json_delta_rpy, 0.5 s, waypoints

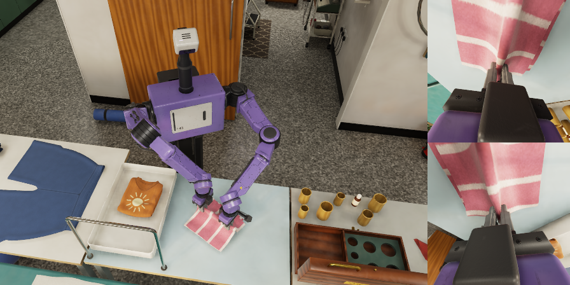R 428 -41 864, 1 0 -100, 55 -84 1, 13. L 553 41 864, 0 0 -100, -55 84 0, 13. Base. Camera 1223 -272 2215, -64 22 -73, 32 95 1

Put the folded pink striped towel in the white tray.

{"right": {"position": {"x": 0.3, "y": -0.4, "z": 98.3}, "rotation": {"roll": 0.0, "pitch": 0.9, "yaw": 0.4}, "grip": 0.09}, "left": {"position": {"x": 0.7, "y": -0.1, "z": 97.9}, "rotation": {"roll": 0.0, "pitch": 0.1, "yaw": 0.1}, "grip": 0.09}}
